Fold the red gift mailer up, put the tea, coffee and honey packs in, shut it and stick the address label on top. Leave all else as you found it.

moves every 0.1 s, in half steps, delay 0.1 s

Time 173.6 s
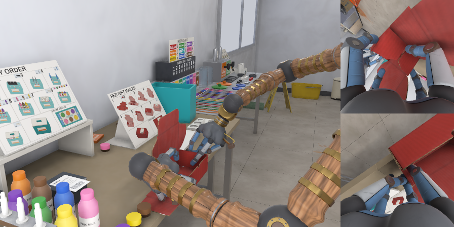C517 R530648564449586500415449514000t500525661i534507690m497529688r468504690e644564629 L502645515531554578477584451097t500544679i580501681m500427679r430500679e562613394

Ri484492495m510495499
Ri483492495m511495498
Rm511493497
Rt500501499m511492497
Ri484493495m511493497
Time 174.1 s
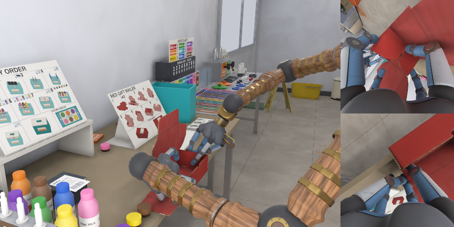C517 R530648564449586500415449514000t500525661i533505690m498528687r468504690e644564629 L502645515531554578477584451097t500544679i580501681m500427679r430500679e562613394

R501498502500496494500t500500499
R497492503498490486500t500501499m512492497
R495488505495488481500t500500499
R495486505492488479500t500501499i485495496m511492497
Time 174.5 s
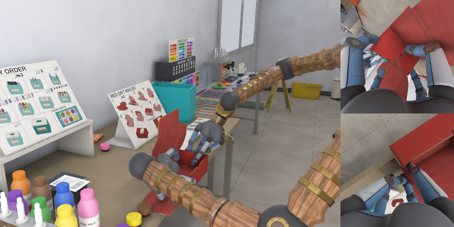C517 R529647565456590496411457512000t500524661i532504689m499527687r468504690e641558629 L502645515531554578477584451097t500544679i580501681m500427679r430500679e562613394

R497488503491490484500t500501499m511491497
Ri483496495m511491496
R504496499498506499500t500501499i483498495m511490496
R507500496496520501500i482498495m512489495e503516497
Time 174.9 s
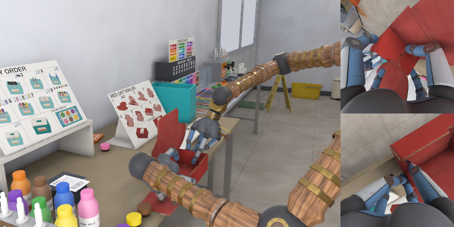C517 R529646565462592492408463512000t500523661i533502690m499526687r468504690e638555629 L502645515531554578477584451097t500544679i580501681m500427679r431500679e562613394

R509504495494530500500t500500499i483499495m511489496e505522496
R511504493492532500500t500501498i484500495e507530494
R508504492490532503500t500500499i485501495e511536493
R506504492489532505500t500502498i487502496m509488496e514542492
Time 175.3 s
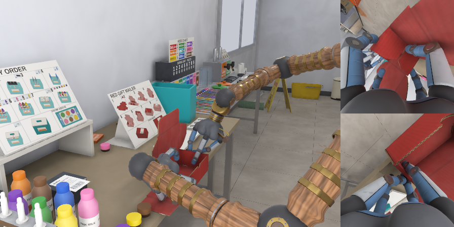C517 R530647563460591496414464535000t500523661i528502689m501526687r468504690e640561628 L503645515531554578477584451097t500544679i581501681m500427679r431500679e562613394

R506502492495526514500t500501499m508488495e521542494
R505498495507514525500t500502498i491503497m507488495
R503496497515508531500t500501499i492504497m506488495
R503494497515508533500t500502498i493504498m501499499
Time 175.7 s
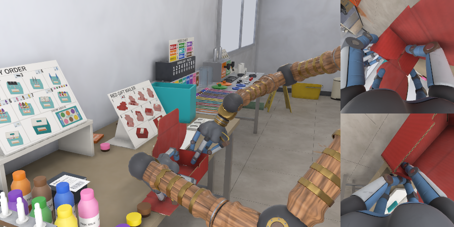C517 R531647562446584504426450545000t500522661i526502688m502525686r468504690e646571627 L502645515531554578477584451097t500544679i581501681m500427679r431500679e562613394

R503494497515508533500t500501499i495505498m498506501
R503494497516506535500t500502498i496505499m497508501e535556482
R501494498518506535500t500501499i496506498m498510502
R501494498518506535500t500502500i497505499m499502501
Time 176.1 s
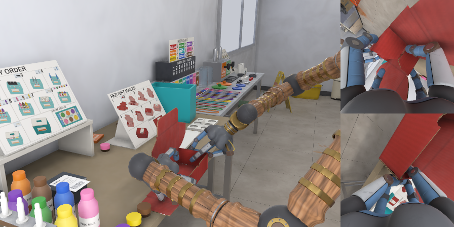C517 R530646562428568516442429541000t500524659i526505688m499533687r468504690e654583624 L502645515531554579477584451097t500545679i581501681m500427679r431500679e562613394

R503494495519504530500t500503500i497504499m500501501
R501492498523502523500t500503499i500504500
R500490500529500517500t500503499m500497500e486514485
R498488501534498509500t500498503i499502499m500496500
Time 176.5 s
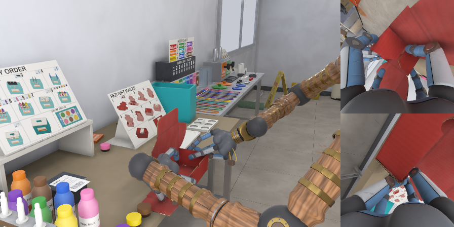C517 R530643562418550526457414528000t500527659i530507689m499534689r468504690e657591619 L502645515531554579477584451097t500545679i581501681m500427679r431500679e562613394

R496486501536496505500i499501499m500500501
R496486501536496505500t500501499m500498500
R496486501533494499500t500502498m500499500
R497486503528492488500i497499500m500499500e457464508
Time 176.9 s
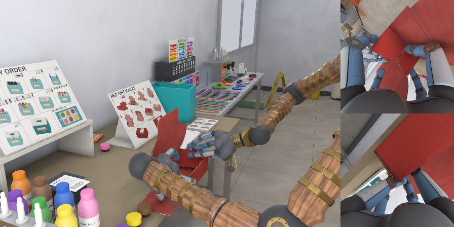C517 R529640563415540535458409502000t500526661i531508689m499534689r468504690e650588619 L502645515531554578477584451097t500545679i581501681m500427679r431500679e562613394

R497488503523490477500m500499500e452448513
R494488502519490472500t500502499i497498500e452444513
R494488500515490473500i498498499e455446510
R496488499514490475500i499497500
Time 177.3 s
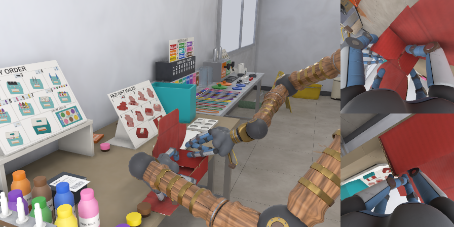C517 R528638563420550535443419485000t500526661i531507689m499534690r468504690e640577622 L502645515531554578477584451097t500544679i581501681m500427679r431500679e562613394

R498490501511494480500t500501499i499497499
R498494501507496488500
R500496500504498493500
Rt500502499i497497500
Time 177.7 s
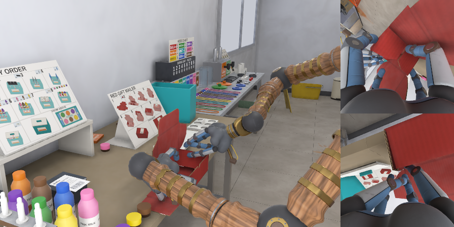C517 R527637563425555535436427478000t500526661i533506689m499535690r468504690e635571622 L502645515531554578477584451097t500544679i581501681m500427679r431500679e562613394

Ri495497499
Rt500501499
Rt500502498i496497499
R501502502503496497500
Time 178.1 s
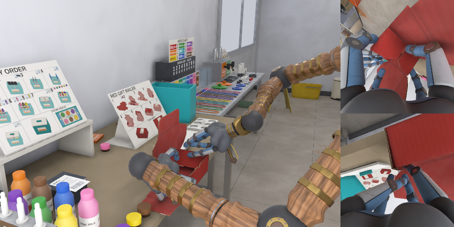C517 R527637563425556535435427478000t500527661i531506689m499535690r468504690e635571622 L502645515531554578477584451097t500544679i581501681m500427679r431500679e562613394

R501504504508492492500t500501499
R502508508511488487500t500501499i498497500
R501512510515488486500
R500516508508492485500i499493500e480468501
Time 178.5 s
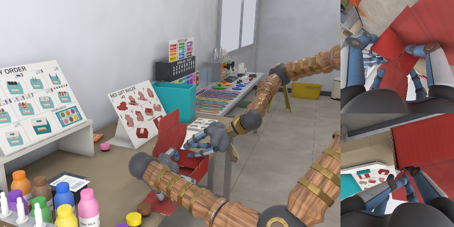C517 R527638564426559533432434467000t500527661i531511689m499535690r468504690e633566623 L503645515531554578477584451097t500544679i581501681m500427679r431500679e562613394

R499520504499496482500i499491500e484474500
R499518504492500477500i501491501e487482499
R499514502485504475500i503485502e487482499
R500512500482508474500i504483502
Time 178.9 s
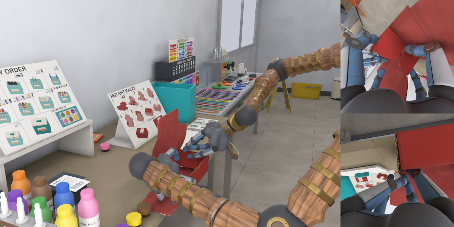C517 R527641563435570529424442470000t500527661i529514688m499536690r468504690e631561624 L502645515531554578477584451097t500544678i581501681m500427679r431500679e562613394

R503512497480510474500i504482502m500497500
R506510498486508481500i504486501m499497500
R504506501i502487501
R505502503501504504500i500489500m498491498
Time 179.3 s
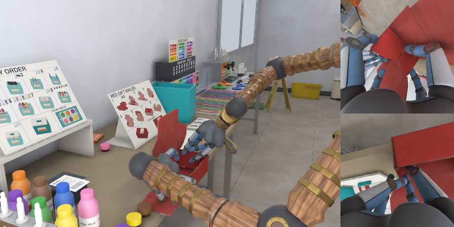C517 R527642562445580524417449479000t500527661i534504690m500539691r468504690e629559623 L502645515531554578477584451097t500544678i581501681m500427679r431500679e562613394

R507496502504506515500m498490498
R507490502507508525500i500493500m497489498e516528500
R507486502508510529500i498495499m497489498e515532496
R507484502510508528500t500501499i496496499e514530496
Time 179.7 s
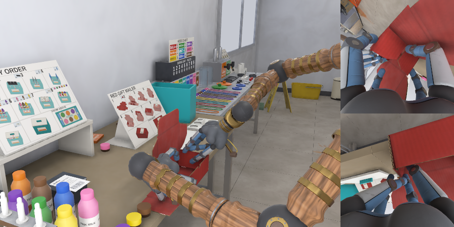C517 R527640562434569530425437482000t500527661i539497691m500536691r468504690e633565623 L503645515531554578477584451097t500544678i581501681m500427679r432499679e562613394

R505486503511504526500t500501499i492500498m497492498
R502488501510502520500t500501499i491502498m499498500
R502492499508500512500i489504498m499501500
R502496501504500507500t500501499i490501498
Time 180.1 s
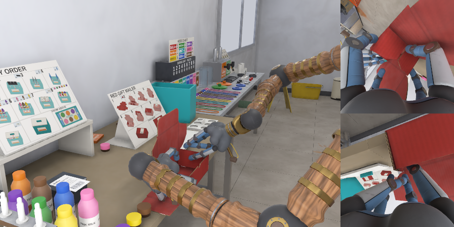C517 R527637563426557534434428478000t500526662i535499690m499537691r468504690e635569622 L503645515531554578477584451097t500545679i581501681m500427679r432500679e562613394

Ri491502498m500500499
Rt500501499i491502498m500498499
Rt500499500i491503498m500495499
R500498500t500499500i492504498m500498500
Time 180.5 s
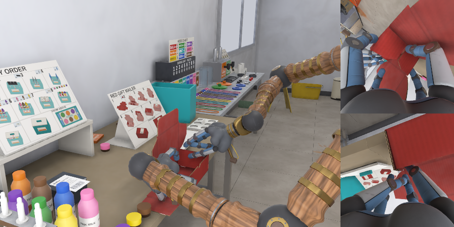C517 R527637563425556535436427478000t500527661i532503690m499536690r468504690e635570622 L503645515531554578477584451097t500544679i581501681m500427679r432500679e562613394

Rt500501499i494503498m500498500
Rt500503498m500496499
hold
hold
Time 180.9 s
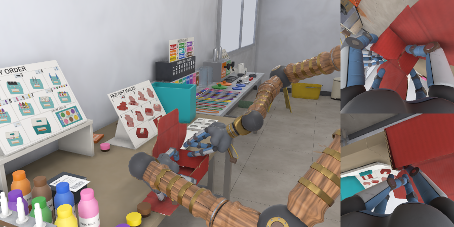C517 R527637563425556535436427478000t500527661i529507689m500535690r468504690e635570622 L503645515531554578477584451097t500544679i581501681m500427679r432500679e562613394

Rt500501499i498499499
hold
R506504498492506510500i499498500
R510510497484510523500t500501500i498498500
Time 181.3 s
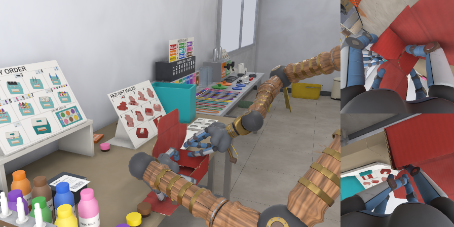C517 R527637563424554535437424481000t500527661i529507688m500535690r468504690e636572622 L503645515531554578477584451097t500544679i581501681m500427679r432500679e562613394

R512512497479512529500t500499500m499497500e548558493
R511512495479512529500t500500499i501497500e547558489
R511514493476512527500t500502498e546558485
R511514493475512523500t500502499i502497501m500496499
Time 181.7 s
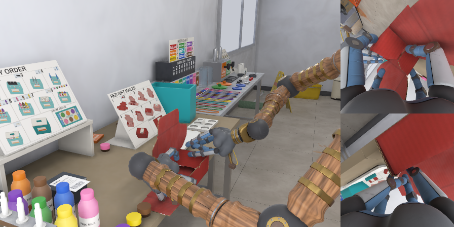C517 R529640562417544534453412500000t500526662i529507688m499536691r468504690e647584620 L503645515531554578477584451097t500544678i581501681m500427679r432500679e562613394

R509508495473508507500t500502498i501497501
R507506496469504492500t500500499i502496501
R505504496467504486500t500500499m500498499
R505504496467504484500t500501499i501497500m500497499
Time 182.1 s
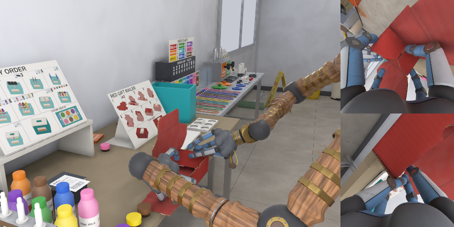C517 R530642561419552528453415522000t500526661i533506690m499535690r468504690e654588620 L503645515531554578477584451097t500544678i581501681m500427679r432500679e562613394

R503504495466502482500t500503498e510484514
R503504497466502482500t500503498i499497499
R504504499468502480500t500502498e498472517
R502506499470502475500t500501499i498499499m500496499
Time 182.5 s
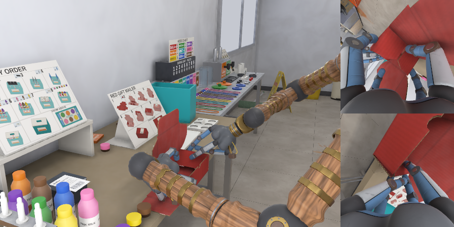C517 R531643561427567515444430543000t500528660i534504689m499538691r468504690e656585623 L503645515531554578477584451097t500545679i581501681m500427679r432500679e562613394

R499508498473500470500t500501499i497499499
R498506494477500469500m501494499
R499504498479500468500i496498499m502495499
R501506498479498470500m503494499e465458508
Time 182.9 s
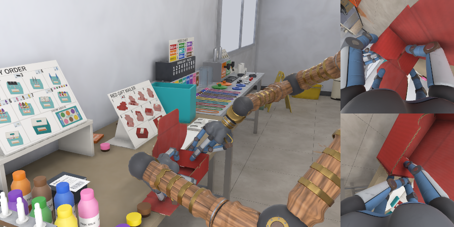C517 R532644560444583502432452555000t500528660i534505689m497537690r468504690e651577626 L503645515531554578477584451097t500544678i581501681m500427679r432500679e562613394

R498510501493488483500i496498500m504493499
R494516508510478497500m504492499
R494520510519470503500m505490498
R492518510523468502500t500501499m506490498
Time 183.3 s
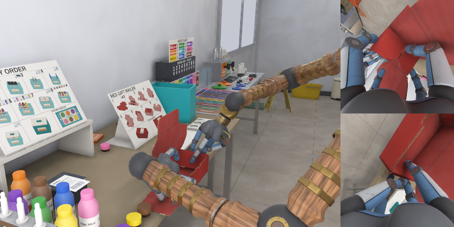C517 R531647561448586497422455544000t500527661i536505690m496535690r468504690e648571627 L503645515531554578477584451097t500545678i581501681m500427679r432500679e562613394

R495512512523468500500i493498499m507492498e475460507
R496508509523468500500t500501499i491498498e471450508
R498508509522466496500t500500499m508493498e469448507
R502508508521468492500t500499500i493499498m508493498e466448503
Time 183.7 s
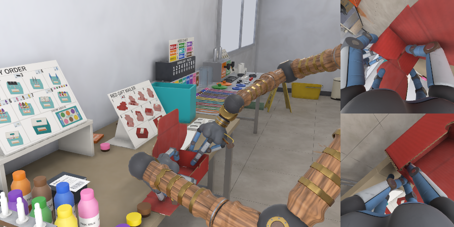C517 R530648564449586499415450518000t500526661i531505690m496533690r468504690e643562629 L503645515531554578477584451097t500545678i581501681m500427679r432500679e562613394

R503506503512478492500t500500499i496499499m508493498e475466501
Rt500501498m509494498
R499498498500496494500t500502498m510494498
R496488499497496490500t500501499i494496499
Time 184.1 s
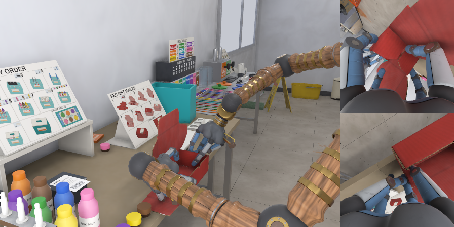C517 R530648565453588499412453508000t500526660i533506690m496531689r468504690e640557630 L503645515531554578477584451097t500545678i581501681m500427679r432500679e562613394

R494480502492492486500t500502499m511494498
R494478502489490482500t500501499m511494498
R496484501491492488500i492498498m512494498e479464498
Rt500500499i491499498m513494497e489482499
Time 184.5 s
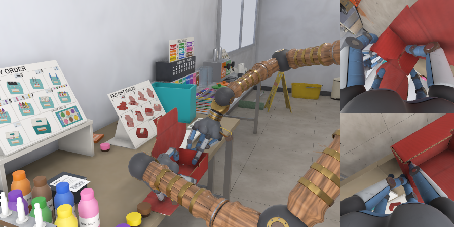C517 R529645565462592492408462507000t500526661i537504691m496530688r468504690e636549630 L502645515531554578477584451097t500545679i581501681m500427679r432500679e562613394

R502496499498496499500i489500498
Ri487500497m514494497
Ri487501497m514497499
Rt500501499i487501497m515499499
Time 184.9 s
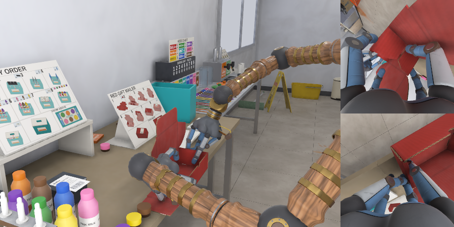C517 R529645565462592492407463507000t500526660i538503691m496529687r468504690e636548630 L502645515531554579477584451098t500545679i582501681m500427679r432500679e562613394

Rt500500499i485501496
Ri484501496m516499499
R506506498502500506500i483501495
R509516495505502511500t500501499i482502495m517499499
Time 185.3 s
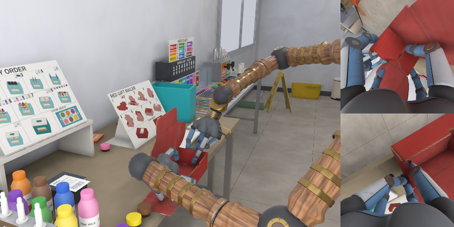C517 R529646565461592493408461507000t500525659i535505690m497530687r468504690e636549630 L502645515531554579477584451098t500545679i582501681m500427679r432500679e562613394

R511520495508502514500t500501500i483501495
R511520493509502516500m517498499
R507514494505500511500i485499496m517497499
Ri485498496m517495499
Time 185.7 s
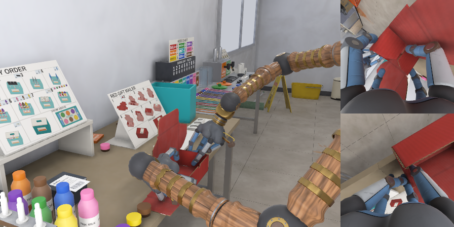C517 R531649565452588499413452508000t500526660i533508689m498531688r468504690e641556630 L503645515531554578477584451097t500545678i582501681m500427679r432500679e562613394

Ri485497496m517493498
Ri485496496m517492497
Rm517490496
R503504495502496499500t500500499i484495496
Rm517490495
Rm517489495 Lt500500501i508500500r490500500
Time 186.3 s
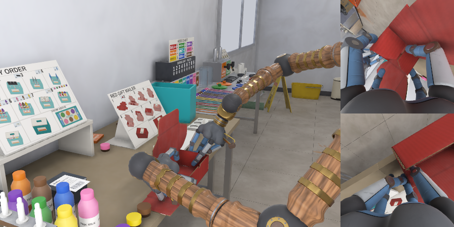C517 R531649565451587499413452508000t500524660i532507690m498529688r468504690e641557630 L503645515531554578477584451097t500545678i582501681m500427679r433500679e562613394

Rt500501499i484494495m518489495 Li505500501r485500500
Ri485494495 Li505500501r484500500
Lt500503501i504501501r486500499
Ri485494495m518489495 Lt500504501i505500500r492500500
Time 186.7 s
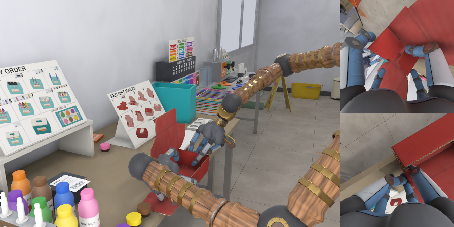C517 R530649565451587499413451508000t500524660i532507689m499528687r468504690e641557630 L502645514531554578477584451096t500543679i589501682m500427679r417500679e562613394

R503502495t500501499m518488495 Lt500506500i506500500r495500501
Rt500500499i485493496m518488494 Lt500508500i506500500
Ri484493495m518487494 Lt500509500i506500500r497500501
Rt500500499i484493496 Li506500500r496500501
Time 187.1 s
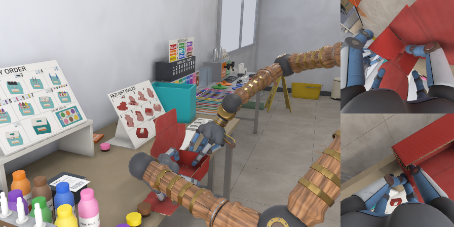C517 R531649565451587499413451508000t500523661i533506689m499526687r468504690e641557630 L503645515531554578477584451098t500545678i597501682m500427679r411500680e562613394

Rt500501499m517488494 Lt500507501i506500499r496500501
Rt500501500 Lt500506502i506500499r495500500
Rt500501499 Lt500505503r495500500
Rt500500499m517489495 Lt500504503r495500500
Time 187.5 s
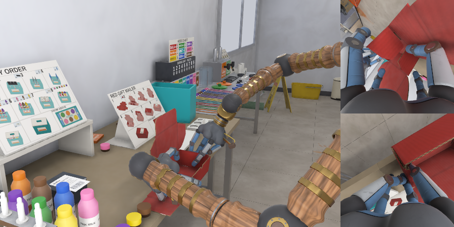C517 R531649565451587499413452508000t500523661i532506690m499526686r468504690e641557630 L503645515531554578477584451097t500545678i604501681m500427679r405500680e562613394

L501504498t500503503r495500500
Rm517490495 L497492490r495500500
Rt500501499m517490495 L492480477t500505501r495500500
Ri484494495 L483476459t500504499r495500500
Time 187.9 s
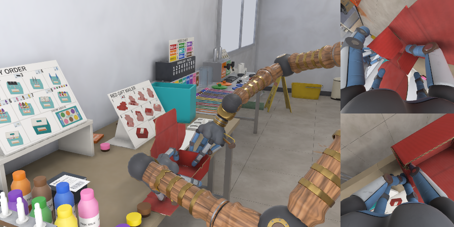C517 R530649565451587499413451508000t500522660i532505690m499525686r468504690e641557630 L501643512531553579477585452100t500547681i604501681m500427679r398500680e562613393

L476478442t500499498i501500499r496500499
L474470435t500497499i502500498r497500499e488478472
Ri484494495 L473456433i502499498e485472467
L477454438
